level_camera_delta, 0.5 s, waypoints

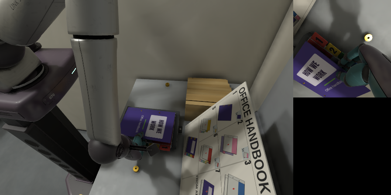R -87 518 294, 19 44 88, -3 90 -44, 0, tips 15 40 124, 24 54 126, 6 52 125, -10 43 56, -22 42 51. Base. Camera 586, -10 72 68, 99 13 0

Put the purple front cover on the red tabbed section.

R497501489474500507517t500491500i500509500m500511500r500498504l500499504
